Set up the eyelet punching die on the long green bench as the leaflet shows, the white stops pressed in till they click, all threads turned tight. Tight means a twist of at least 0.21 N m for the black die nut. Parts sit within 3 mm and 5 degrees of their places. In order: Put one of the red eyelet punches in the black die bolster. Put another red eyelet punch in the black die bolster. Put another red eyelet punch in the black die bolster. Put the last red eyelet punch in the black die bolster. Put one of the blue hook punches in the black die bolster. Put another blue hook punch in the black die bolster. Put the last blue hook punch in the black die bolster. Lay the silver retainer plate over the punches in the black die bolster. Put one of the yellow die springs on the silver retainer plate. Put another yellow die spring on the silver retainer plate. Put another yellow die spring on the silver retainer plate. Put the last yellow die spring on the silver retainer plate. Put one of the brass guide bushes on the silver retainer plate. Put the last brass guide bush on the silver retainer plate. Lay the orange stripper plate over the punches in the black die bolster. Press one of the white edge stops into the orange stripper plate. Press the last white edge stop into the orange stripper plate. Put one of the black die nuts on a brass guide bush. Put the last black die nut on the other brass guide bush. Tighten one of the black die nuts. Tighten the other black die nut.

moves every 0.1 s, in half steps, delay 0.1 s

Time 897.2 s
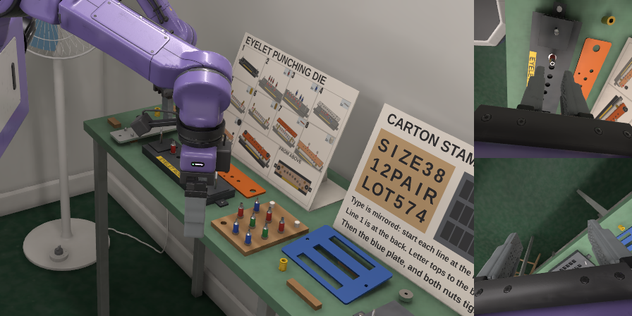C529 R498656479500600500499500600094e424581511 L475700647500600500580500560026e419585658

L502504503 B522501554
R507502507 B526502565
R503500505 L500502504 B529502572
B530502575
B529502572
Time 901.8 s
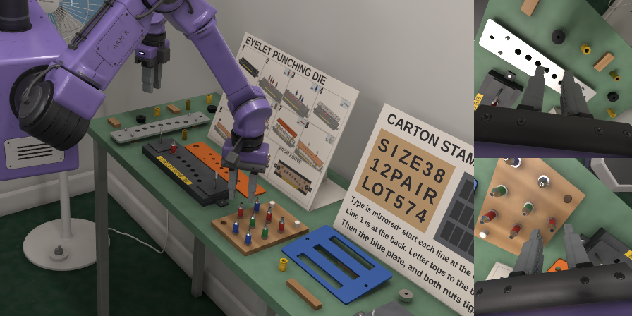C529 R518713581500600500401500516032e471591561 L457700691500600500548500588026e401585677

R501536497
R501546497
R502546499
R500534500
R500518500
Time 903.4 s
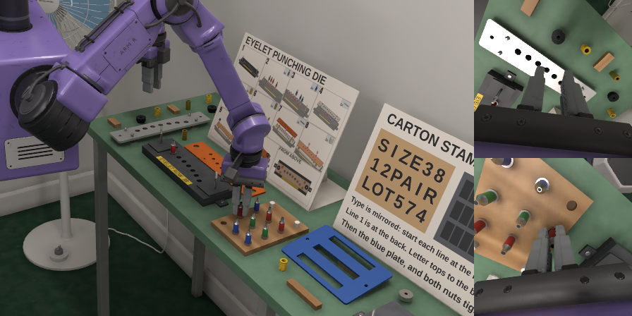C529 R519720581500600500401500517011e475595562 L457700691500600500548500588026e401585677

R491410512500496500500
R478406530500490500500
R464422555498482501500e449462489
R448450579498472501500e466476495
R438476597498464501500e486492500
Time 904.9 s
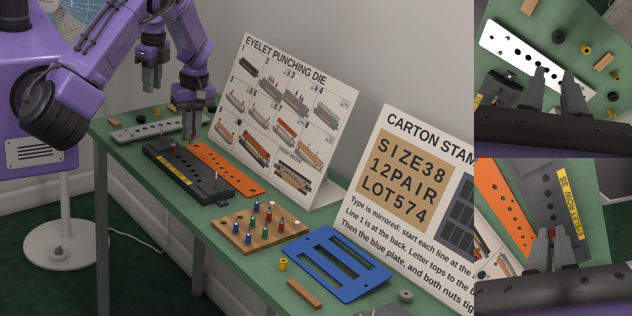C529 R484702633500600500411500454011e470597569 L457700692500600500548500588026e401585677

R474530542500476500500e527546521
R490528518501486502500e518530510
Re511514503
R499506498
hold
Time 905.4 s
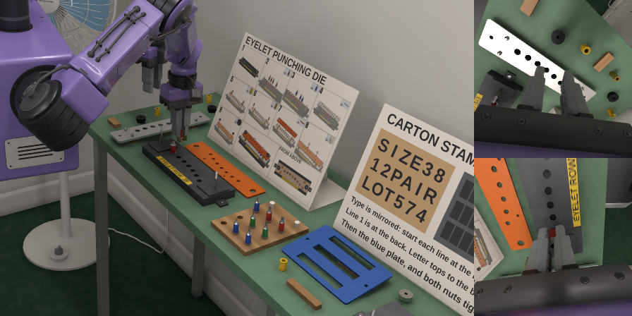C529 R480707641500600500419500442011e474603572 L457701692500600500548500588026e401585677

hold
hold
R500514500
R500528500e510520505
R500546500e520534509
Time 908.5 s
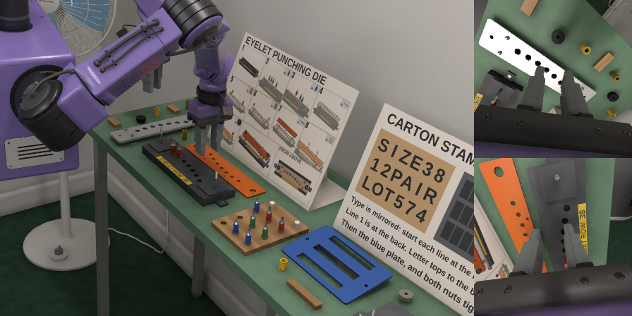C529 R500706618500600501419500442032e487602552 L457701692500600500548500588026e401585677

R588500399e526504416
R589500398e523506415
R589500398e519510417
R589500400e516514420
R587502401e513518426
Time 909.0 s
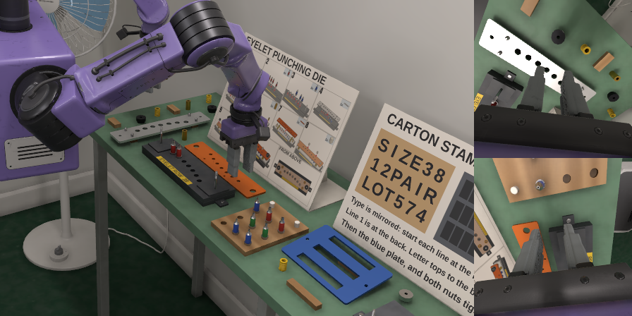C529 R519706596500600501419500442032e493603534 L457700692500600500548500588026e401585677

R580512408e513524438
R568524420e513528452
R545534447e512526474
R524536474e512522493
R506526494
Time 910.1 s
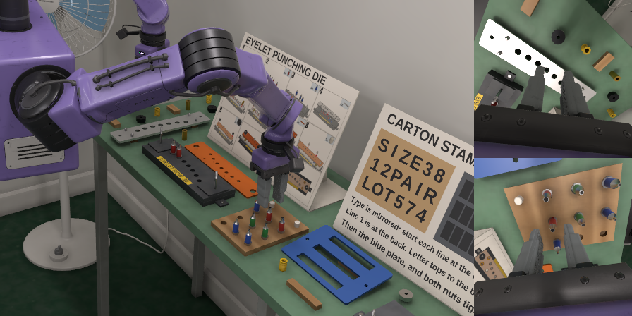C529 R534713579500600500419500442032e497610521 L457700691500600500548500588026e401585677

R502536499
R501548497
R501546497
R501534497
R500518500
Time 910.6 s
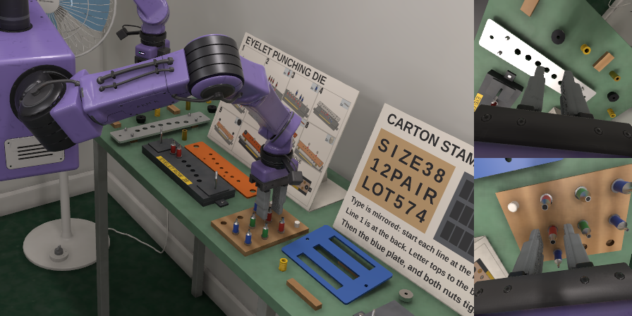C529 R534721579500600500419500442032e499614523 L457700692500600500548500588026e401585677

hold
hold
hold
R500500500500498500475
hold
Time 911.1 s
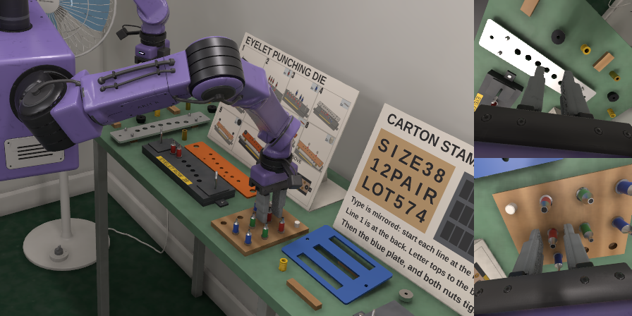C529 R534722579500600500419500442014e499614524 L457700692500600500548500588026e401585677

hold
hold
R500492500
R500480500
R500456500
R497426502
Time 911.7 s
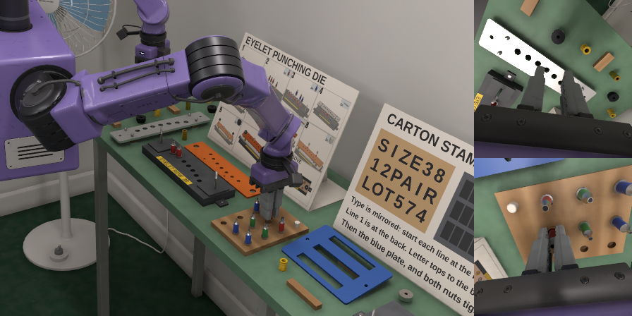C529 R534720579500600500419500441011e499614523 L457701692500600500548500588026e401585677

R486406516e475454483
R467402537e472450496
R445422563e476456522
R425452584e478462549
R415480595e483472567
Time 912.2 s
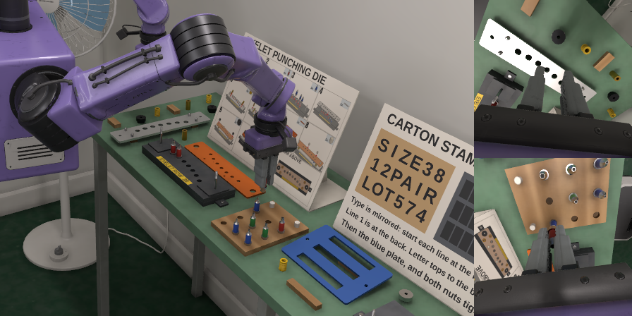C529 R528703585500600500419500441011e494604522 L457700691500600500548500588026e401585677

R411496600e485480578
R409500601e484486580
R408502599e481490583
R408500599e476494583
R409500601e473498585
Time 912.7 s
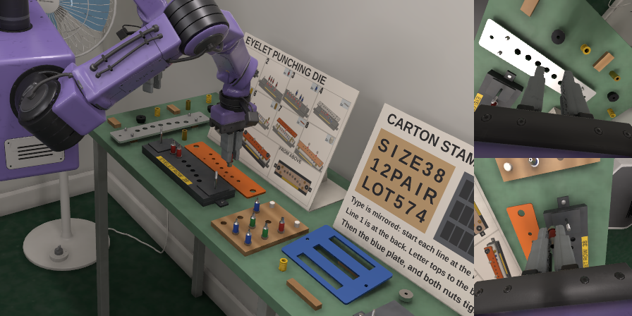C529 R507701609500600500419500441011e489599542 L457701691500600500548500588026e401585677

R409498601e470502584
R409500601e466506585
R414504596e466512582
R421514589
R441522567
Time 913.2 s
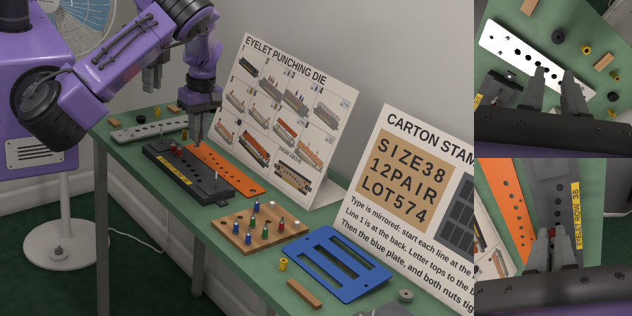C529 R488702630500600499419500441011e482601561 L457700692500600500548500588026e401585677

R464530541
R486528516
hold
hold
hold
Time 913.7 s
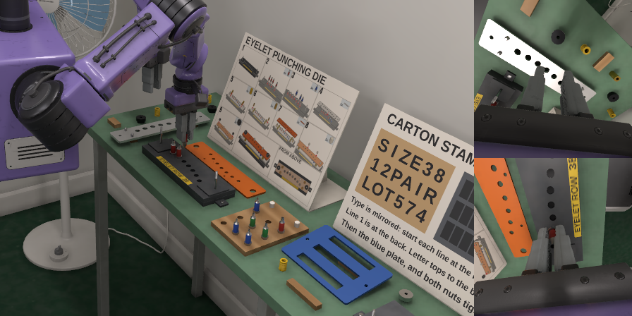C529 R483707636500600500419500441011e480604566 L457700691500600500548500588026e401585677

hold
R500512500
R500528500
R500548500
R500556500
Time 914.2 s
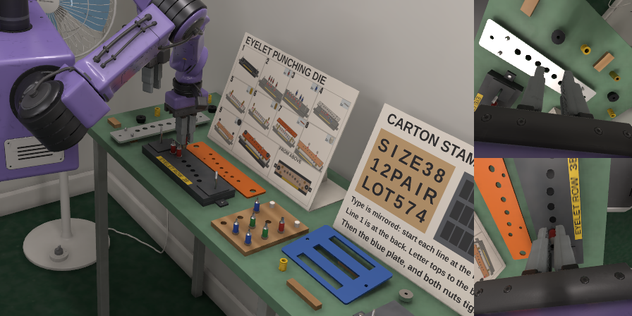C529 R483710635500600500419500441011e480605567 L457700691500600500548500588026e401585677

R500550500
R500540500
R500528500
R499524498
hold
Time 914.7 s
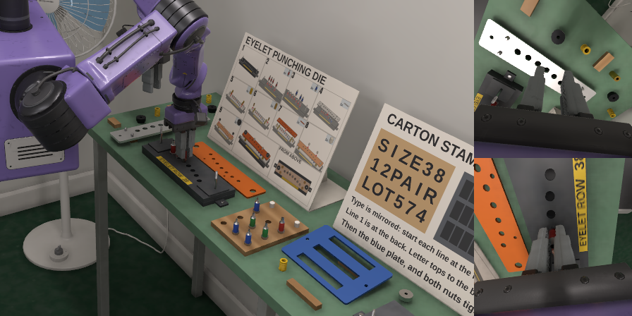C529 R483719636500600500419500441011e481610571 L457700692500600500548500588026e401585677

R500508500
hold
hold
R500502500500500500515
hold
hold
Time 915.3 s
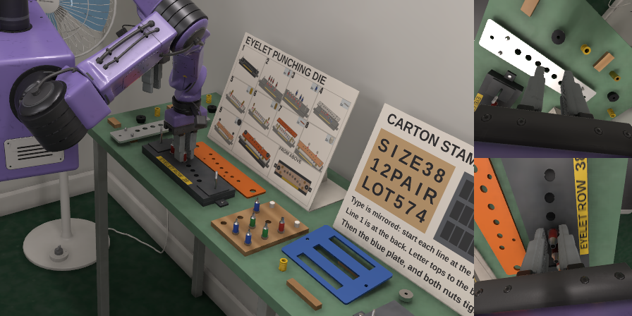C529 R483720635500600500419500441026e481611571 L457700691500600500548500588026e401585677

hold
R500496500
R500488500
R502474499
R508448490
R517428478
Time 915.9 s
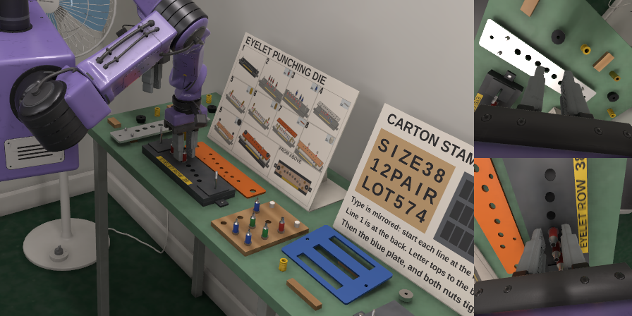C529 R483718635500600500419500441026e481609570 L457701692500600500548500588026e401585677

R540428454e518456437
R558446431500500500506e528464424
R576470413e536476417
R582488405e534486415
R584498403e534494418
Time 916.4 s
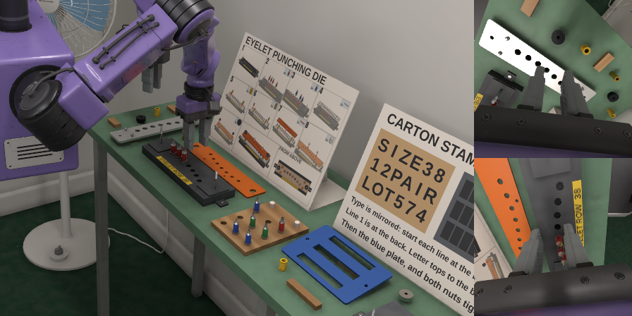C529 R492706625500600500419501441032e484602558 L457700692500600500548500588026e401585677

R583500402e529498418
R582500405e526500420
R584500403e523504420
R582500405e522508421
R584500403e517512421
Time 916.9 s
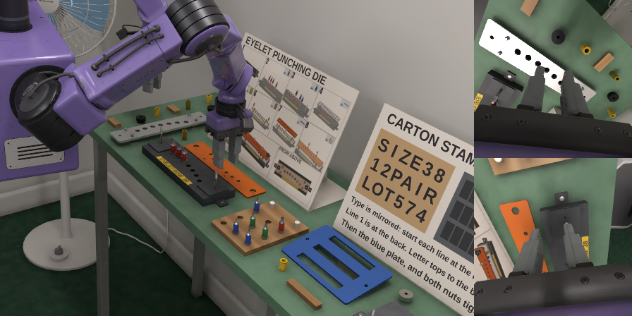C529 R512706602500600501419500441032e492602536 L457700692500600500548500588026e401585677

R583500402e514514423
R584500403e511518427
R584500403e509520431
R580502406e508522436
R574514414e510528447
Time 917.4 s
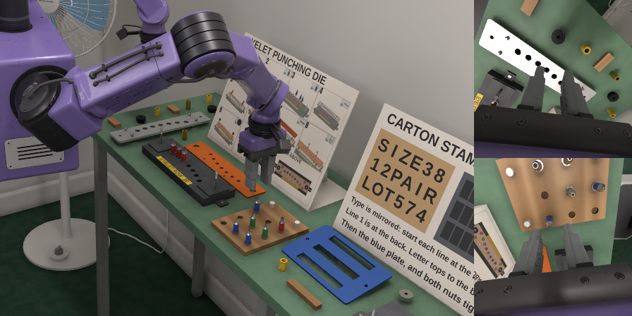C529 R531706581500600501419500441032e494606520 L457700691500600500548500588026e401585677

R562526429
R539536452
R520534476
R506522494
hold
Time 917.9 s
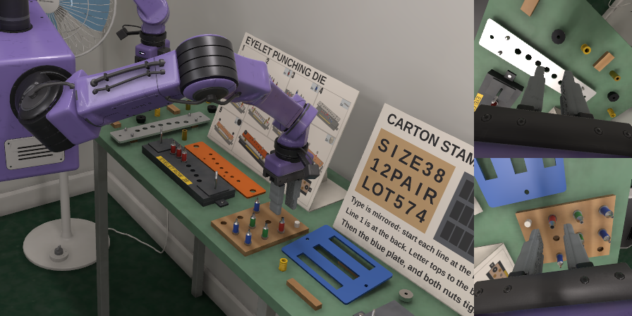C529 R541712569500600500419500441032e497611515 L457700691500600500548500588026e401585677

hold
hold
R500510500
R500520500
R500538500500502500500
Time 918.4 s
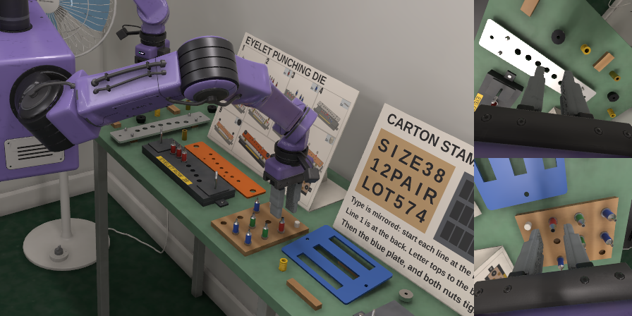C529 R541713570500600500419500441032e497612515 L457700691500600500548500588026e401585677

R500548500
R500546500
R501534497
R499518498
hold
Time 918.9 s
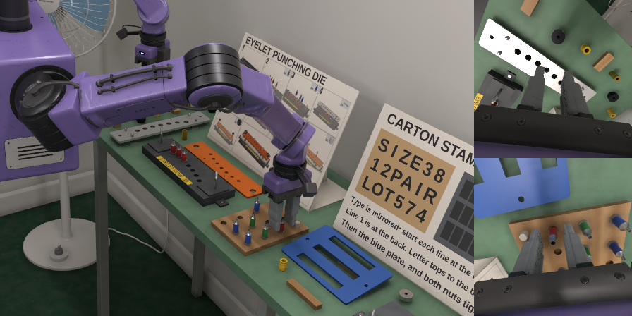C529 R541721569500600500419500442032e499615518 L457701692500600500548500588026e401585677

hold
R500500500
R500500500500500500475
hold
hold
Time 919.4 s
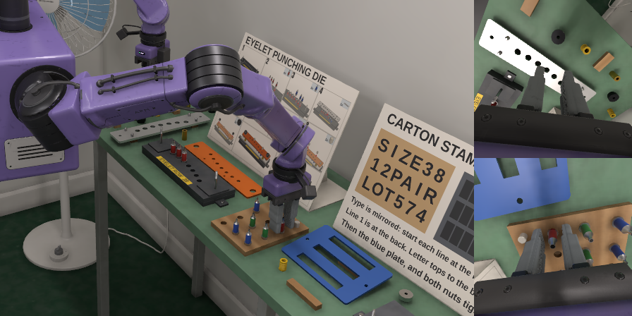C529 R541722569500600500419500442011e499616518 L457700692500600500548500588026e401585677

hold
R500498500
R500486500
R500470500
R498440501
R494414506e478462480
R478402525e474452488
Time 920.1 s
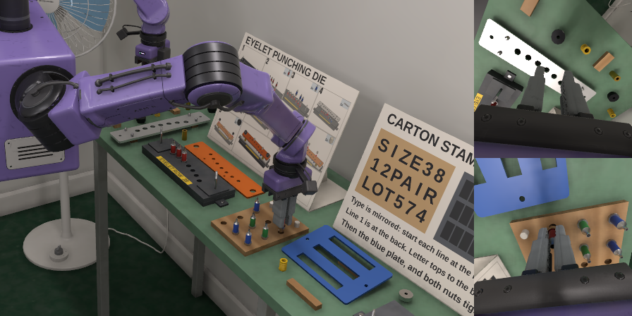C529 R541718569500600500418500442011e498613517 L457701692500600500548500588026e401585677

R455408549e474450504
R434438572
R418468588
R411490595
R408498599
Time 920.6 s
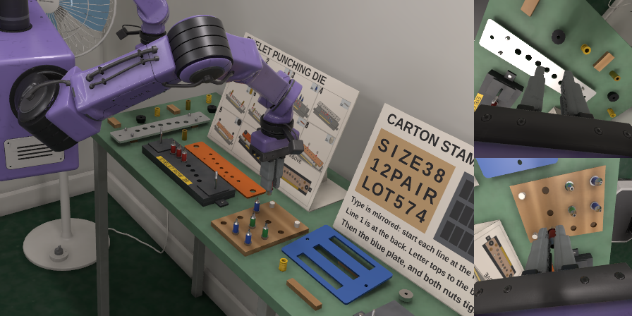C529 R529701582500600500419500442011e492602522 L457700691500600500548500588026e401585677

R410500598
R408500599e486488577
R408500599
R408500599
R410500598
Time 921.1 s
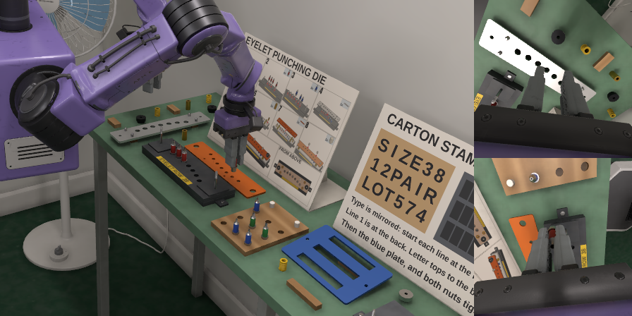C529 R511701601500600500419500442011e490599536 L457700691500600500548500588026e401585677

R411500595
R415508590
R426518579
R451528554
R475530527e500522531
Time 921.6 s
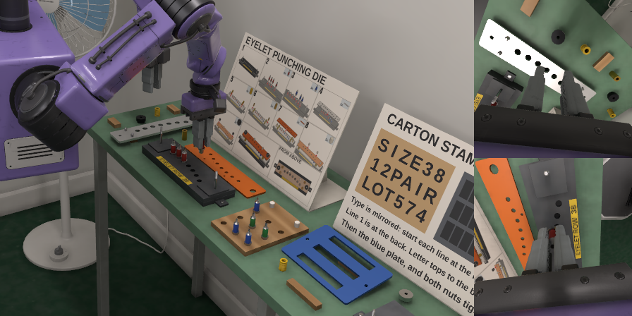C529 R491703623500600500419500442011e482599557 L457700692500600500548500588026e401585677

R494522509
hold
hold
hold
hold
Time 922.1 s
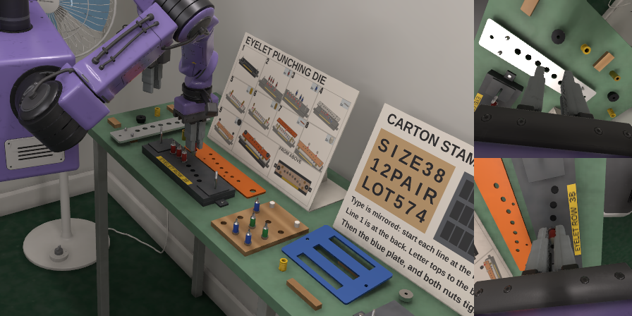C529 R489707625500600500418500442011e483601558 L457700691500600500548500588026e401585677

R500512500
R501528497
R501546497
R499556498
R500552500
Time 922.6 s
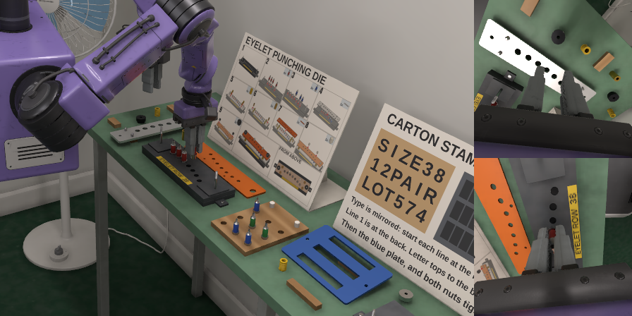C529 R489711625500600500418500442011e484603560 L457700691500600500548500588026e401585677

R500540500
R502528499
R500522500
R500514500
hold
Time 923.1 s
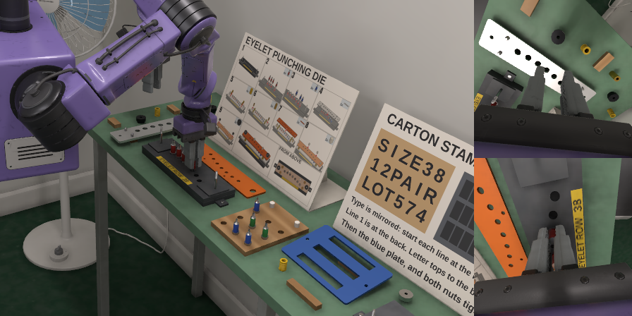C529 R489720625500600500419500442011e485608564 L457700691500600500548500588026e401585677

R500502500
hold
hold
R500502500500500500515
hold
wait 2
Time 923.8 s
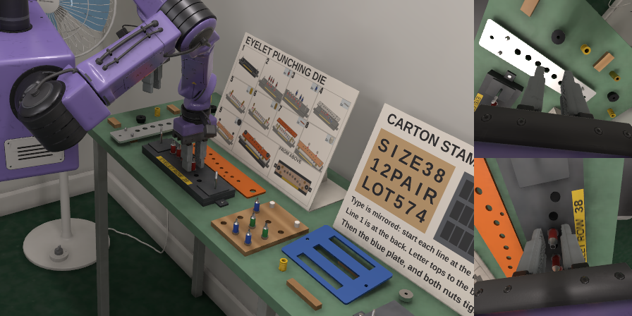C529 R489721625500600500419500442026e485608564 L457701692500600500548500588026e401585677

R499492498
R499482498
R504460495
R511436488
R530428472
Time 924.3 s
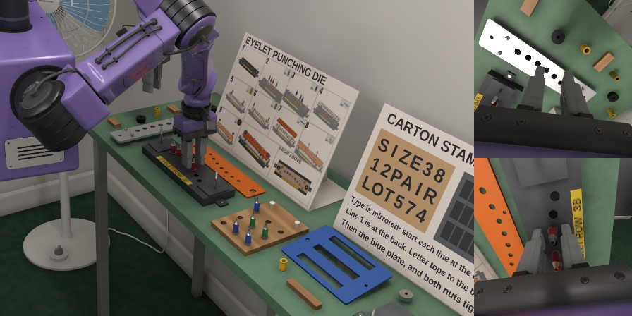C529 R490715624500600500419500442026e484605561 L457701692500600500548500588026e401585677

R553436448
R573458429498500501506
R585478417e533494416
R589494412
R591500411
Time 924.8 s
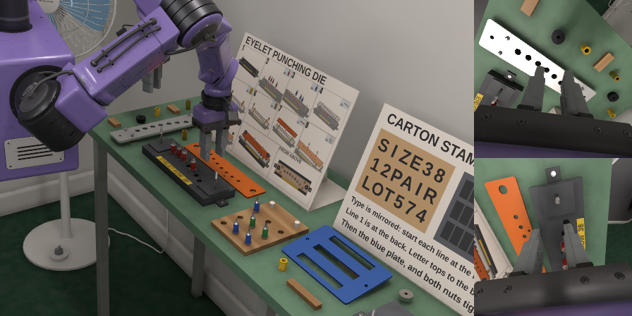C529 R505706610500600500419500442032e489600545 L457700691500600500548500588026e401585677

R591502411
R589500412
R584508415
R574520426
R554532447
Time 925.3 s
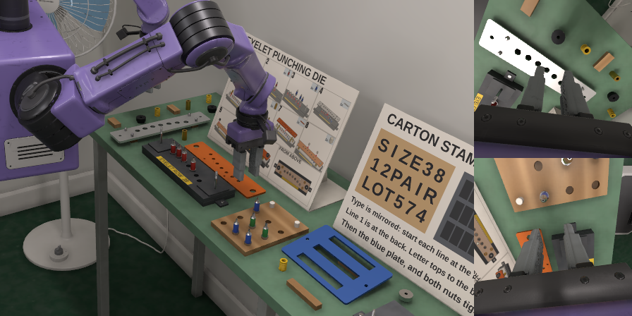C529 R524707592500600500419500442032e494604530 L457700691500600500548500588026e401585677

R530536469e516528483
R513528490
hold
R500504500
hold
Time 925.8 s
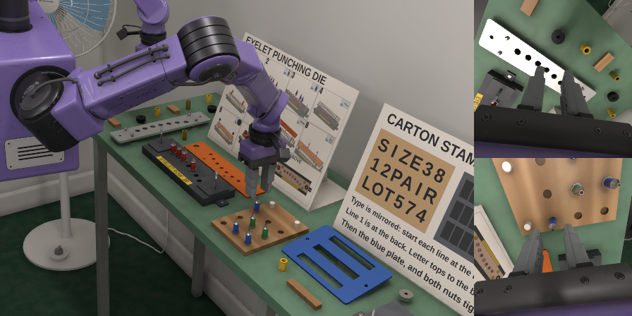C529 R528712588500600500419500442032e496608528 L457700692500600500548500588026e401585677

hold
hold
R500510500
R500520500
R500538500
R502548499
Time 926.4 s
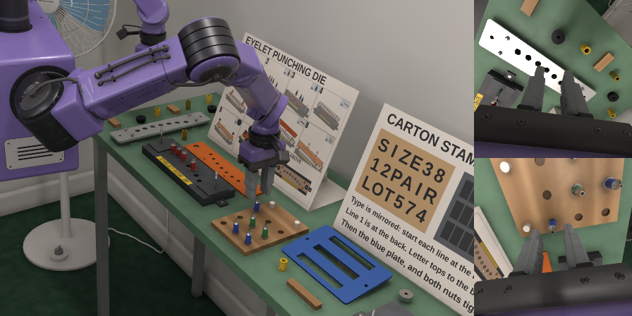C529 R528715588500600500419500442032e497609529 L457700691500600500548500588026e401585677

R502546499
R502534499
R498518501
hold
hold
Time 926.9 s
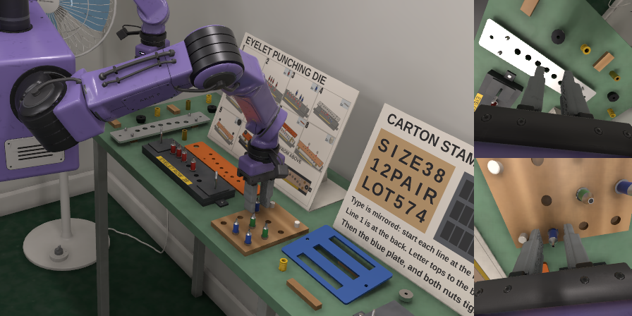C529 R528722588500600500419500442032e498612532 L457700692500600500548500588026e401585677

R500500500
R500500500502500499475
hold
hold
hold
R500498500
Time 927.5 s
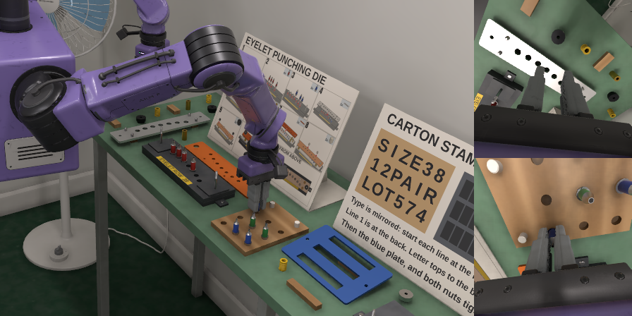C529 R528722588500600500419500442011e498612531 L457700691500600500548500588026e401585677

R500488500
R500472500
R500444500
R496420505
R481406519
R460408539e472454501
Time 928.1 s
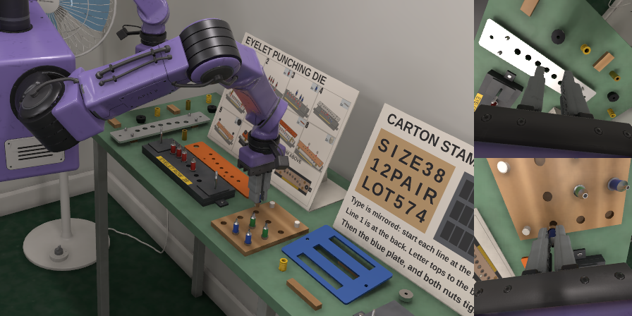C529 R528712588501600501418501442011e495606528 L457700691500600500548500588026e401585677

R439432561
R425462580
R417486589
R411498592
R411500592
